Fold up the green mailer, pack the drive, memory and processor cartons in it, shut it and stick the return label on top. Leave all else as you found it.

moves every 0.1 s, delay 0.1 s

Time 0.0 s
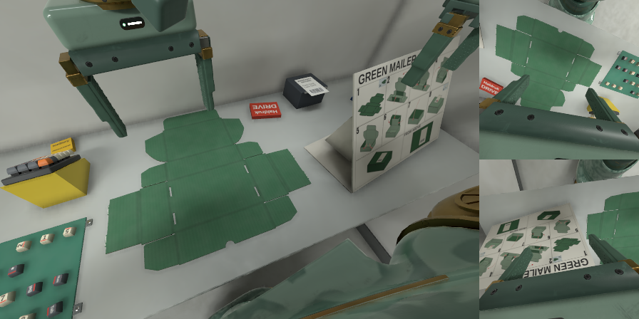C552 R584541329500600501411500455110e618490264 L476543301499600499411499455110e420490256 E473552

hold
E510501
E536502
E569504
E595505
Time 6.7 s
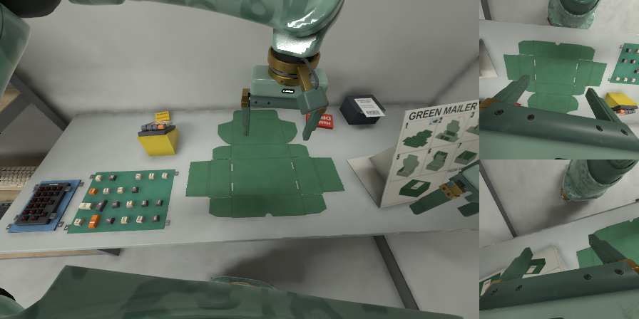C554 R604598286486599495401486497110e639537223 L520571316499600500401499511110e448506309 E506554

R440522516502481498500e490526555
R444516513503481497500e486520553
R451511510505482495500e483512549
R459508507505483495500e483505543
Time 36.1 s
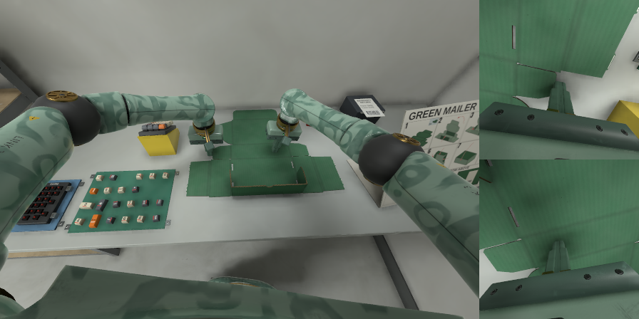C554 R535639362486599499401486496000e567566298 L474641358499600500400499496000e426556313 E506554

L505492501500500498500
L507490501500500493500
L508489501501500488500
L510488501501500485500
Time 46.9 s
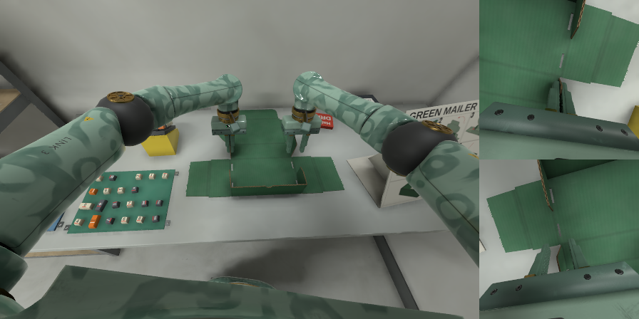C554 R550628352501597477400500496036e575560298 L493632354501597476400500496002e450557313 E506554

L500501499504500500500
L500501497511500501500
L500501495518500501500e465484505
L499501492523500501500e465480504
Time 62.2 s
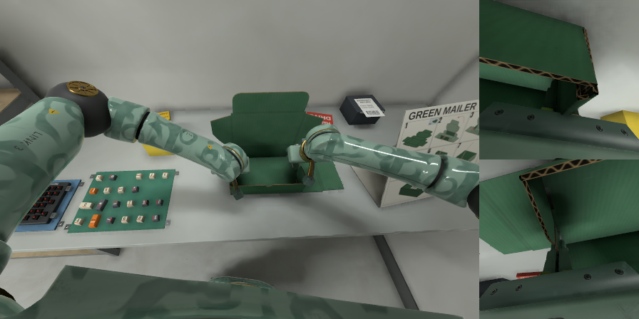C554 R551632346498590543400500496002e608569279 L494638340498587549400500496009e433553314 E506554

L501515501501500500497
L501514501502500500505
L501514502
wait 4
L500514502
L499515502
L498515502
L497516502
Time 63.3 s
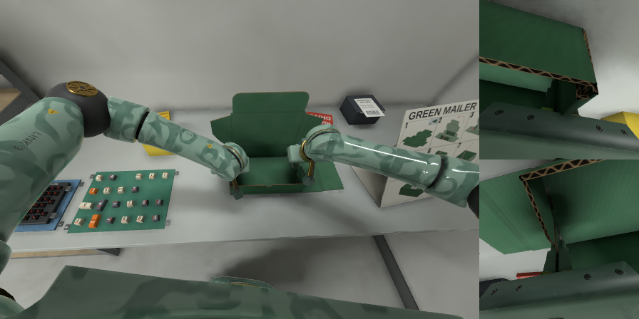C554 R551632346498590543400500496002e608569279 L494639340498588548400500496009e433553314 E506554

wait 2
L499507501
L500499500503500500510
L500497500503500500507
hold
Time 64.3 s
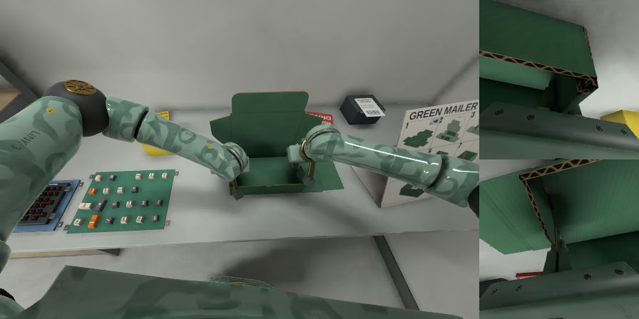C554 R551632345498590543400500495002e608568279 L494637339498587549400500496016e432552314 E506554

L499503496501498500500
L499504493501497500500
L499508494501498500500
L498511497
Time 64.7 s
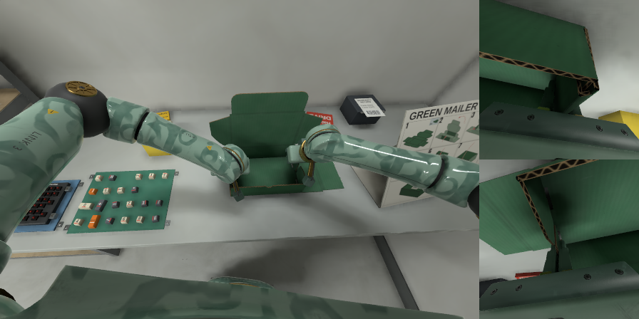C554 R551632345497590543400499495002e608568279 L494638338497587549400500494016e433553314 E506554

L497512498
L497512498
L497513499
L497514499
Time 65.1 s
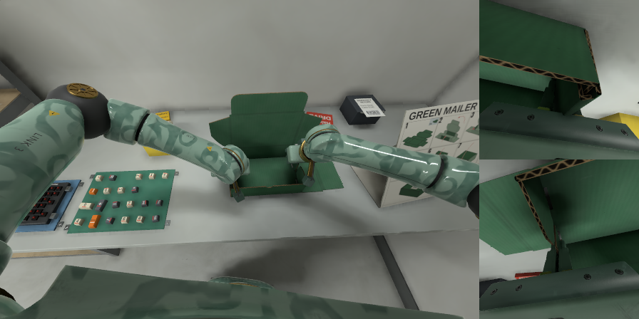C554 R551632345497590543400499495002e608568279 L494639338498588548400501494016e432553314 E506554

hold
hold
L497503502
L498495505e503495501
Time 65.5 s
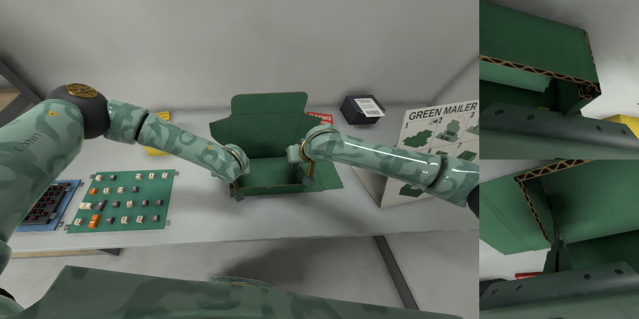C554 R551632345497590543400499495002e608569279 L494639337498588547400501494016e432553314 E506554

R502501501496501499500 L499493505
R501500502494501499500 L500494503504500501491
R501501501496500499500
L500498500501500500500
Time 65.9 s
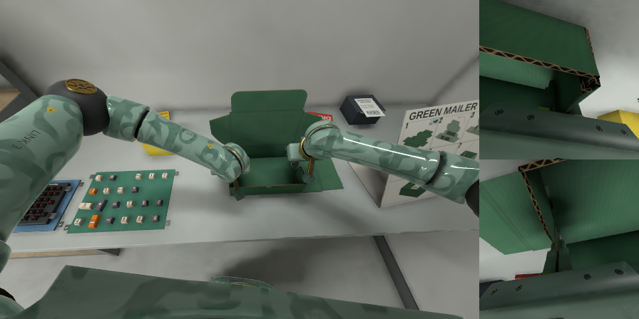C554 R551631345498592539400499495002e607567280 L494637338497587549400500493016e433552314 E506554

hold
L500500500
L500503501
L500506500
L499510500
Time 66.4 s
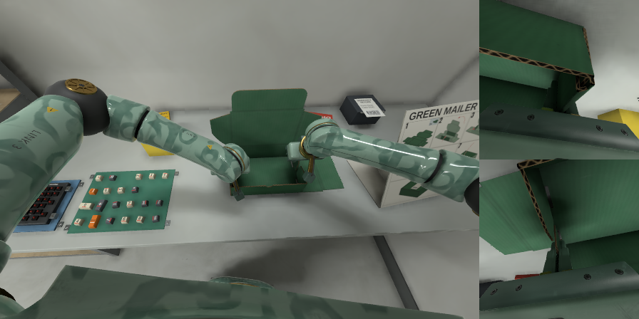C554 R551632346498592538400500495002e607567280 L494637338497587550400500494009e433552314 E506554

L499514500
L498515500
L497516500
L497515500
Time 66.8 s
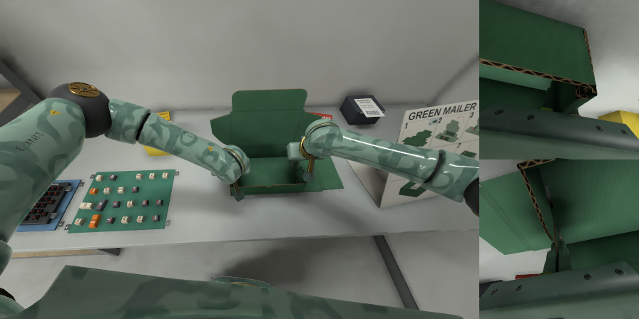C554 R551632346498592539400500495002e607568281 L494638339497587550400500494010e433553314 E506554

hold
L497514501
L497514501
hold
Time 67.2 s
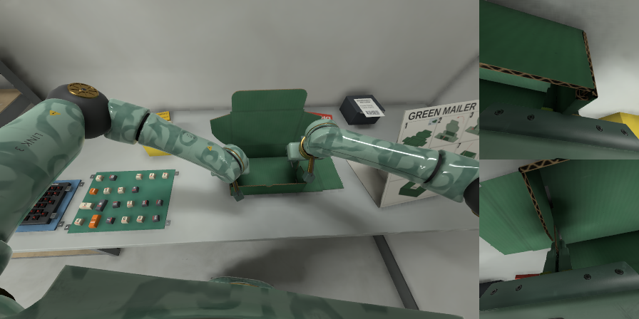C554 R551632346498592539400500495002e607568281 L494639339497587549400500494010e433553314 E506554

hold
hold
R500501501500500500500
hold
hold
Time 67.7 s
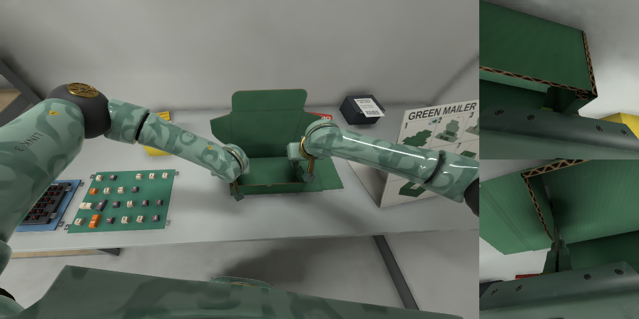C554 R551632346498592539400499495002e607568281 L494639339497588548400500494009e433553314 E506554

hold
R500501501499500500534
hold
hold
hold
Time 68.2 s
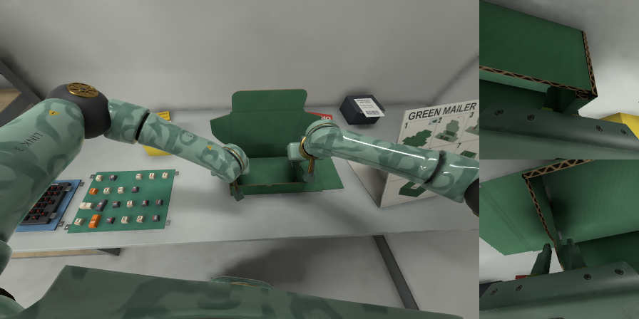C554 R551632346497592539400499495036e607568281 L494639339497588548400500494009e433553314 E506554

R500495499 L497512502
R500484494499500499500 L497509502
R500475490 L498505502
R500472489 L498501502
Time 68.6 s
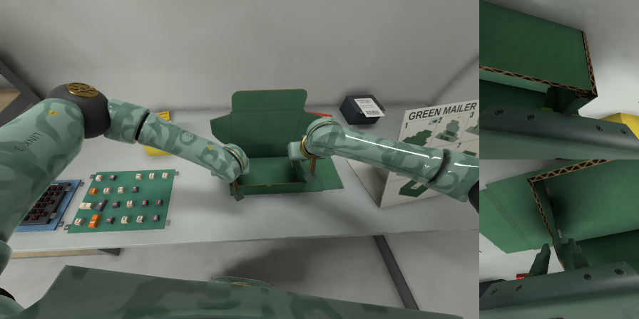C554 R551629344498592538400500495036e608566280 L494639338497588548400500494009e432553314 E506554

R503476491498500500494 L496499503
R508486497495500500500 L490499506
R512496502493500500492 L482500508
R514500504492501499500 L474501510
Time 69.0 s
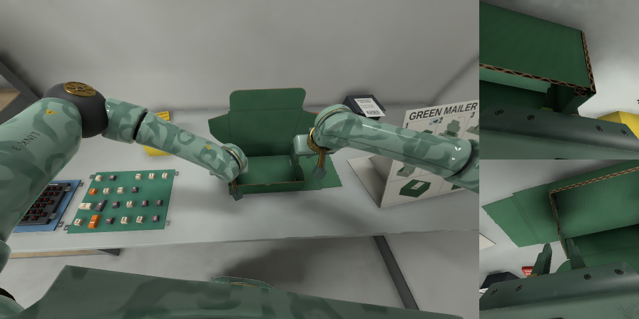C554 R553619341498594535400500495030e612561280 L492638339497587549400500494009e431553314 E506554

R514503505492501499492 L469501512
R513507507491500499500 L468501513e474494495
R513512510489500499492 L468501513e475494494
R513517512488500499500 L468501513e475495493
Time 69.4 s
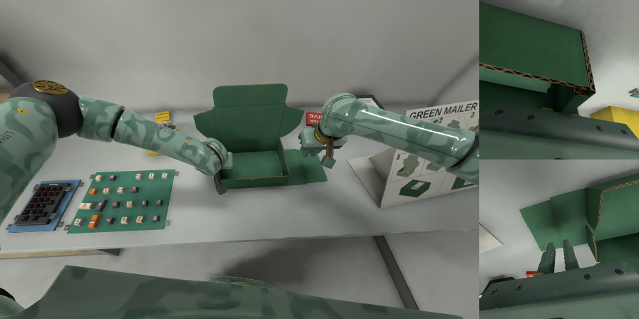C554 R559620343499597523400500496017e611559281 L480638344497587549400500493009e421551312 E506554

R513520513488500499492 L470501511
R513521514488500499500 L476501509
R510520512490500500500 L483502507
R505519506 L491502504
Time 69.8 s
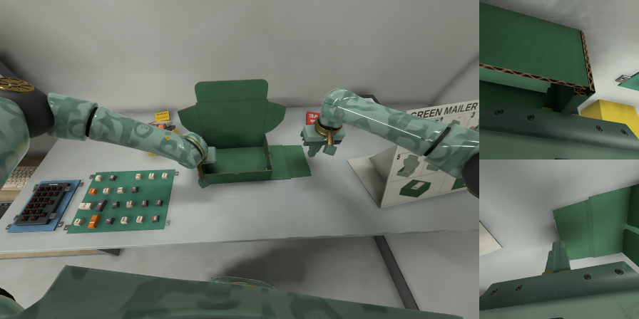C554 R565629349500600504400500495000e602561287 L468638349497587549400500493009e411548309 E506554

R502518501 L496503501
R501516500 L498504500
R500513500
R499511500 L499505500
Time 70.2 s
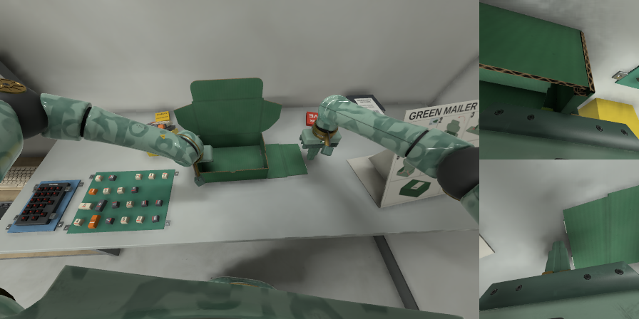C554 R566637351499600499400499495000e597565288 L466638350497587549400500493009e409548308 E506554

R499508500
R500504500
L499504500
hold
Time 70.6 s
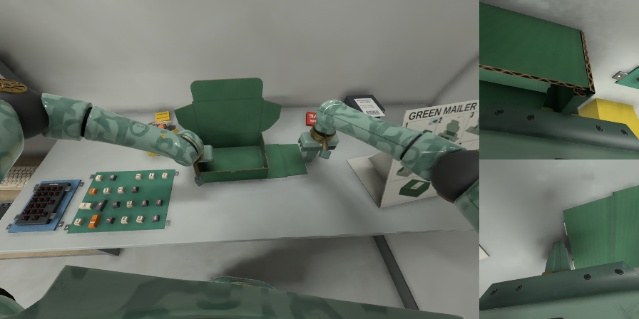C554 R566640351499600500400499495000e596566288 L466638350497587548400500493009e410548309 E506554

hold
R495502504500499499500 L499506500
R490500508500497499500 L499508500
R489500507 L498509500
R492500503
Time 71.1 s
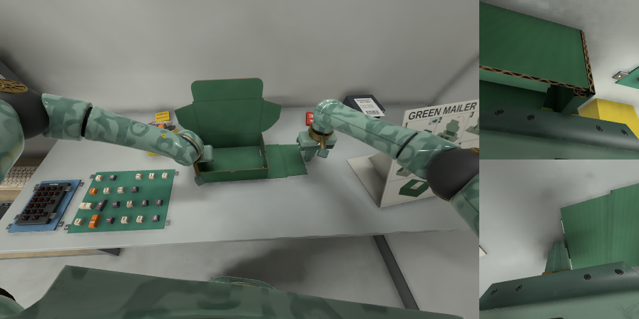C554 R564640352500600500400500493000e594566290 L466639350497588548400500493009e410548309 E506554

hold
hold
R496500500
R496499500
R495496500
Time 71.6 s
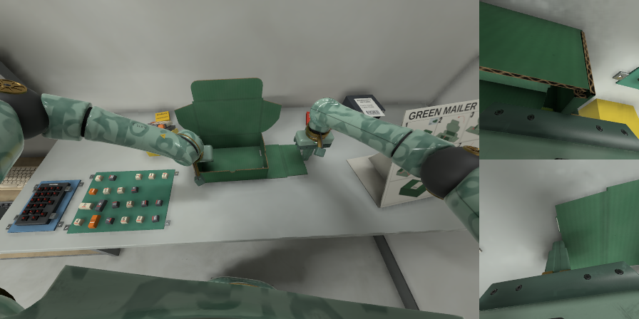C554 R563640353501600500400501493000e592566290 L466639350497588548400500493009e409548309 E506554

R494491500
R493488500
R491486500
R490485499
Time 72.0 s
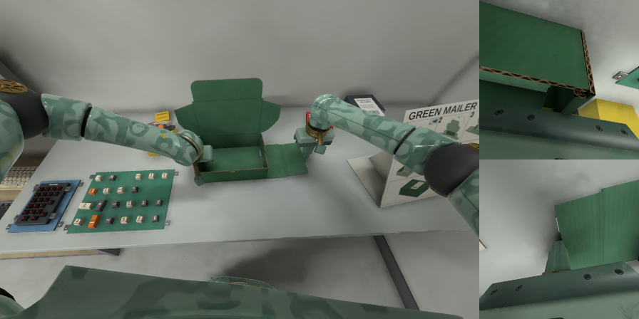C554 R562636353501600500400501493000e593565290 L465639350497588548400500493009e409548309 E506554

R487484499
R485486499
R483487499
R480489498
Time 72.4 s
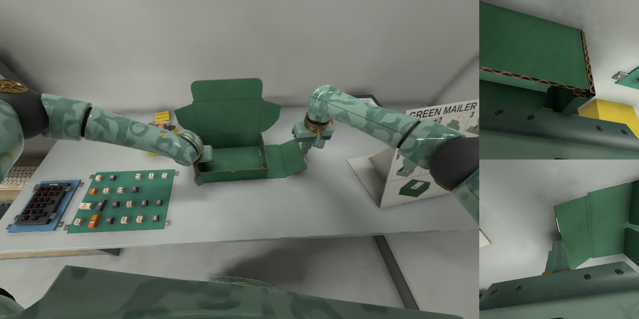C554 R558629353502600500400502493000e593562292 L465639350496588548400500493009e409549309 E506554

R479492499500499503515
R480498503502499508500
R482504508505500513533
R487507511507501517500
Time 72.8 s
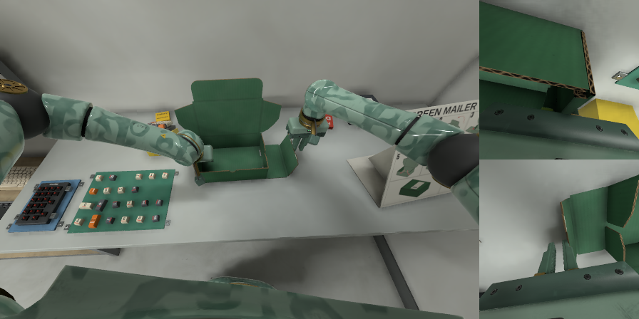C554 R551626354494600503400494493028e593561292 L466639350496588548400500493009e410549309 E506554

R489508511508501517500
R493506507505501511500
hold
hold
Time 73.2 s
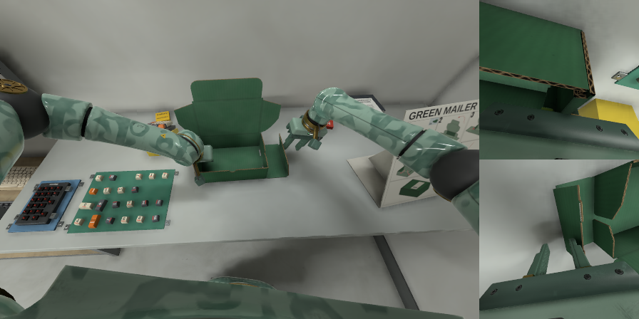C554 R548628357475596512403476493039e596566289 L465639350496588548400500493009e410548309 E506554

hold
R501507501500500498500
R502513502500500495500
R503514501501500491500e492498505
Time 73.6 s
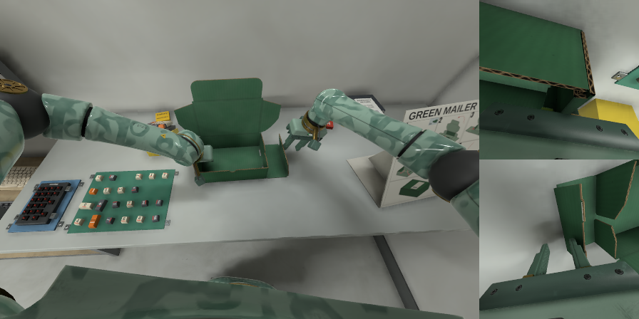C554 R548630357477597512403478492039e596567289 L465639350496588548400500493009e410549309 E506554

R504510501502500487500
R501499501502500486500
R496489500503500488500
R490483500505500493500
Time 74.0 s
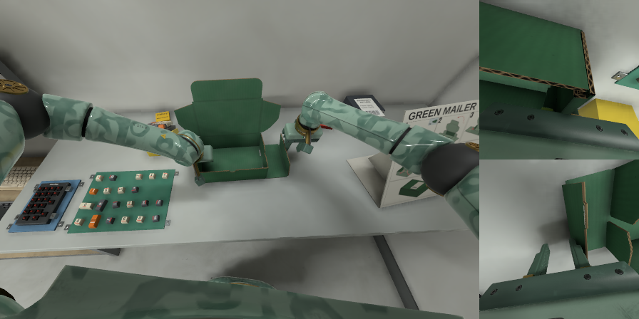C554 R549632358494599514400495492039e592565291 L465639350496588548400500493009e410549309 E506554

R485480499506500498500
R480480499508500500500 L500508500
R476481499509500501500
R471484498509500501500
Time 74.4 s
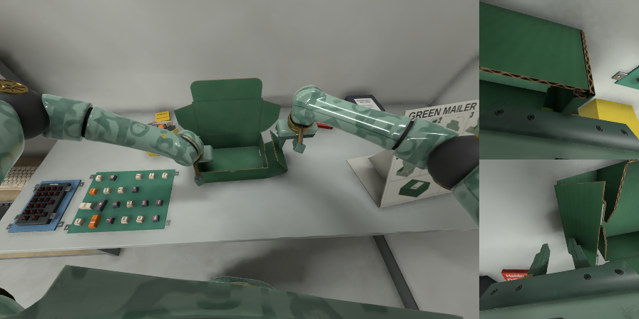C554 R543624357499597525400500492039e593562292 L465639350496588548400500493009e410549309 E506554

R467488498509500501500
R464495498508499501500
R465501497508499501500
R473506497508500501500
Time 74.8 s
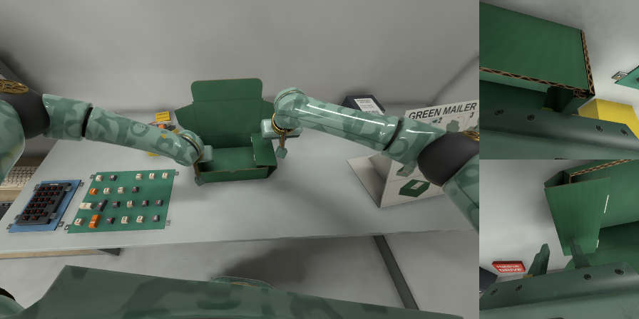C554 R529619356497593538400500492039e589561294 L465639350496588548400500493009e410549309 E506554

R482511498507500501500
R489514499506500501500
R492514499506499501500
R495513499
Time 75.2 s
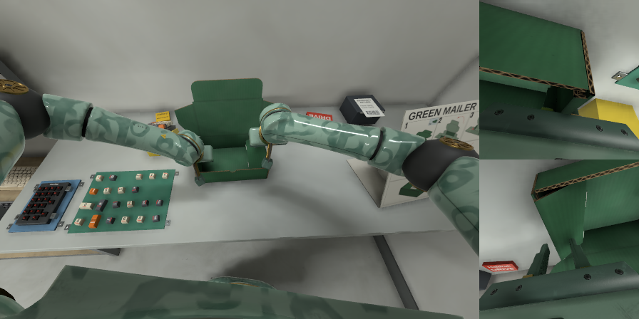C554 R522623355496588548400499493040e585565294 L466639350496588548400500493009e410549309 E506554

R498512500501500500496
R501512500
R503512500500500499492
R503510501
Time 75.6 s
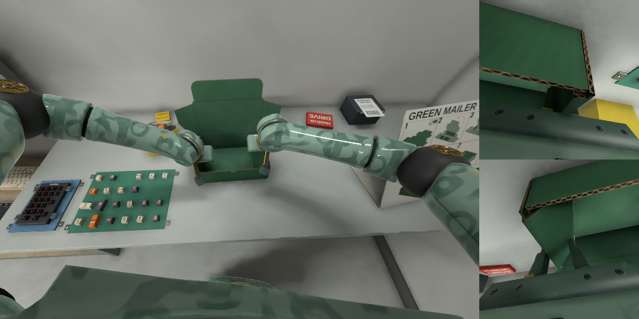C554 R521628355496587550400499492030e585569293 L466639350496588548400500493009e410549309 E506554

R503509501500500500493
R505509501
R506510501499500499490 L499507500502501500517
R506511502 L499500500
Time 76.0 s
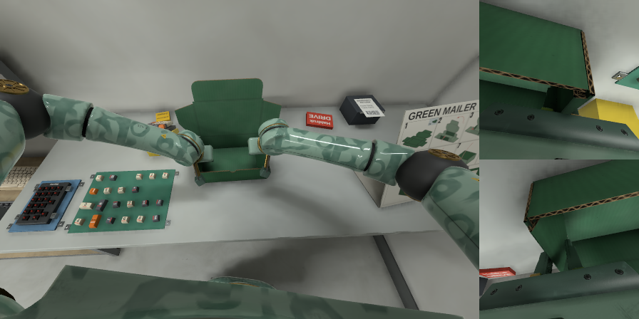C554 R522631355495586550400499492021e585571292 L466639350496588548400500493009e410549309 E506554

R504511502499500499491 L499493500
R504508502500500499491 L500493500
L501496500
hold
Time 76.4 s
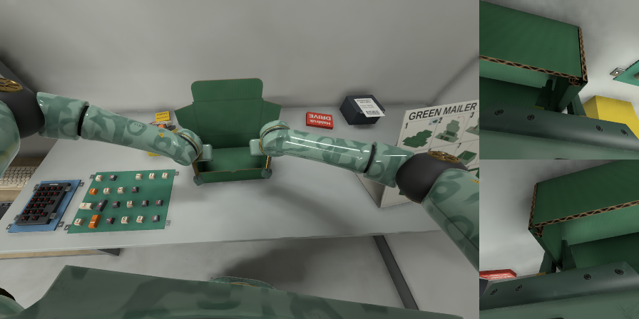C554 R523633356495586550400499492011e585571291 L466637350497587549400500494026e409548308 E506554

R501506500
R501509500499500499497
R501512500
R500515500
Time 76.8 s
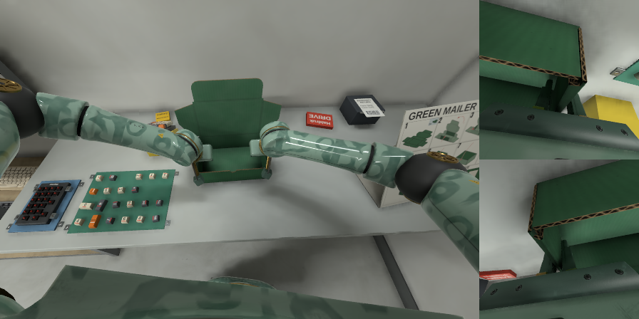C554 R523634356496586550400500492010e585572291 L466636350497587550400500494026e409548308 E506554

R500516500e496503500
R500514499
R500514499
R500516499
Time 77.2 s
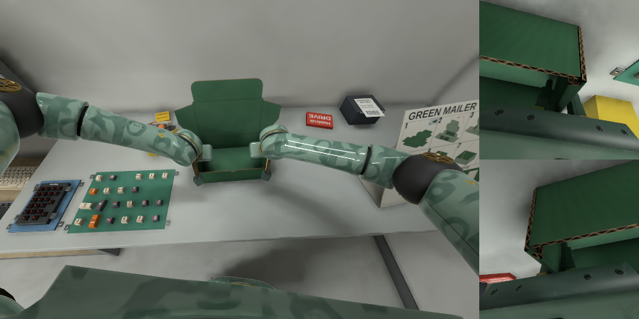C554 R523636356496586550400500493010e584572291 L466636350497587550400500494026e409548308 E506554

R500516499
R500516500
hold
hold
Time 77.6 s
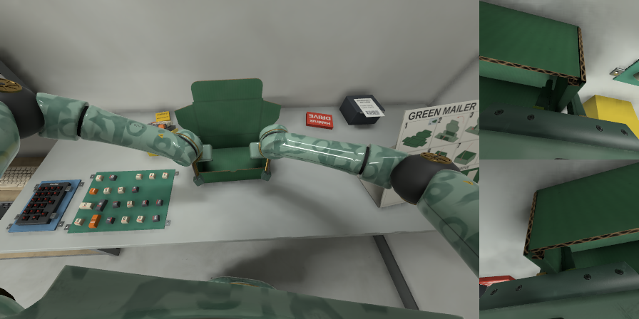C554 R523638356496588548400500493010e583572291 L466636350497587550400500494026e409548309 E506554

hold
hold
hold
L500501503
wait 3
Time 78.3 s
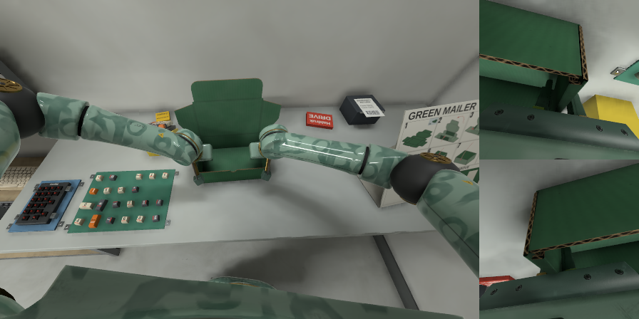C554 R523638356496588548400500492009e583572291 L465636350497587550400500494026e409548309 E506554

R500501501500500500500
hold
hold
hold
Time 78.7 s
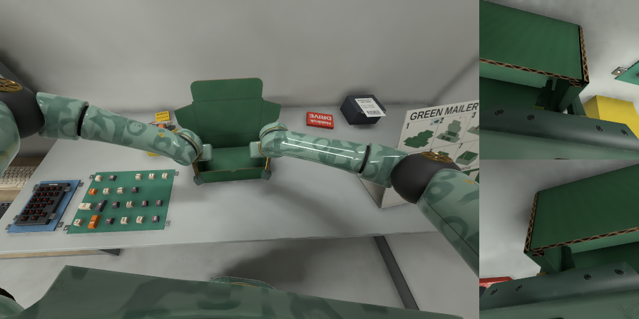C554 R523637355496589546400500493009e583572291 L466636350497587550400500494026e409548308 E506554

hold
R500500500500500500500
hold
hold
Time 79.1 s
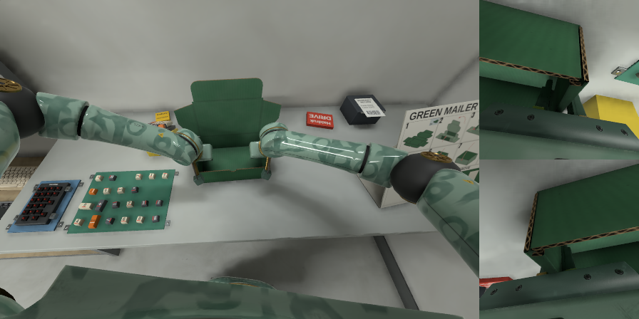C554 R523638355496589546400499493009e583572291 L466636350497587550400500494026e409548308 E506554

hold
R500500500501500500517
hold
hold
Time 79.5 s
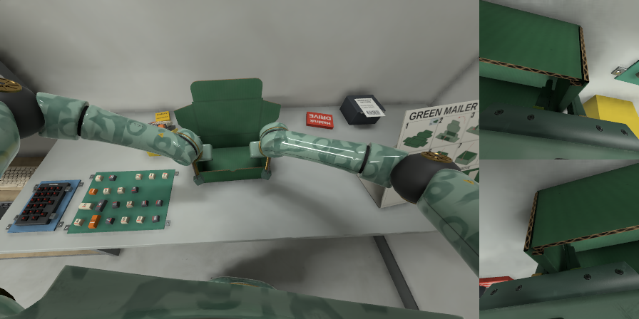C554 R523637355496588546400499492027e583572291 L466636350497587550400500494026e409548308 E506554

hold
L500501500
R500504499502500500500 L500507500
R500507499504500500500 L500513500
R500511498 L501514499
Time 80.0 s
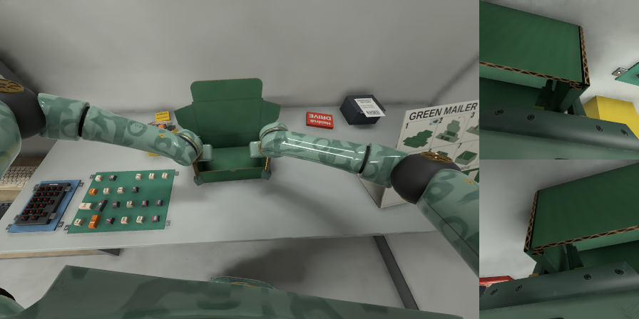C554 R523637356496588547400499492026e583572291 L466638350497587550400500494026e409549308 E506554

R500514498 L500515499
R500514499 L499515500
R500512499 L499513500
R501504500 L498505501
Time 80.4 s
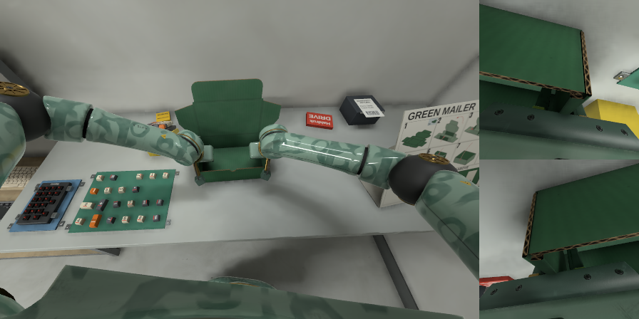C554 R523638356496588547400499492026e583573292 L466639351498588548400501494026e410550309 E506554

R502494500503500499500 L498494501
R502478499499500499500 L499477500500499501500
R502463497492500499503 L501460499494498500500e496469501
R504458494487500499500 L501455495489498499500e496462500
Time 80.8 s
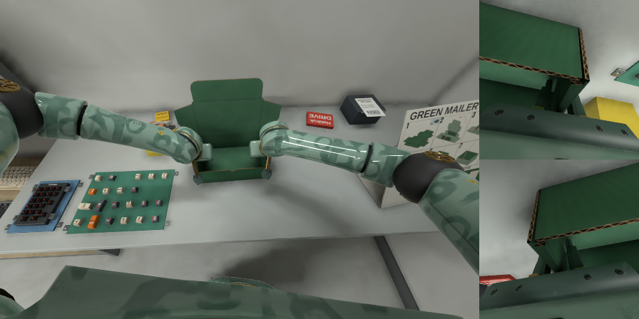C554 R523634354496589545400500492026e584571291 L466635349497589546400500494026e408546307 E506554

R507461494484500498521 L499457490487499499514
R519470492478500497500 L493463480484500499500
R528478489474500497500 L488470470482500499500
R521487492481500499500 L491482477488500499500
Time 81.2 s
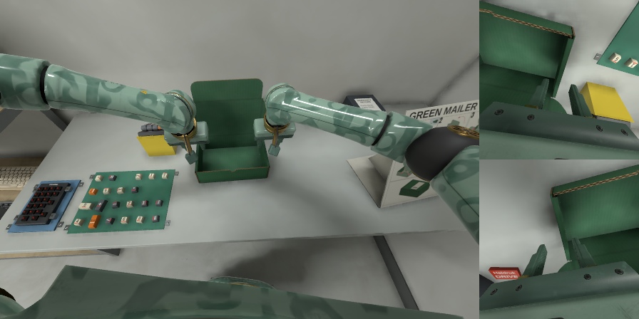C554 R528618352499598522400501492050e585559296 L464617345498596528400500492040e404532306 E506554

R508495496492500500500 L497493490
hold
hold
hold
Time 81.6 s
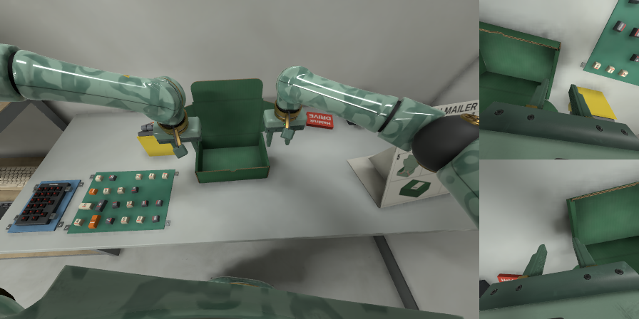C554 R533615350499600505400500492050e585556297 L462612339499598518400500492040e401529304 E506554

hold
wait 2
L500500498
hold
L499499499
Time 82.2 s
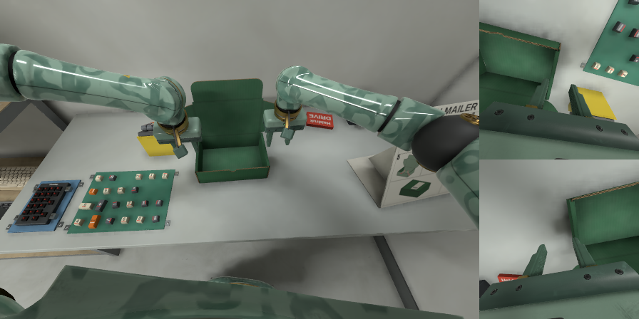C554 R533615350500600505400500492050e585556297 L462612339499598518400500492040e401529304 E506554

hold
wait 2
R501499499 B500500501
R502499499 B500500502
R503500498500501500500 B501500503
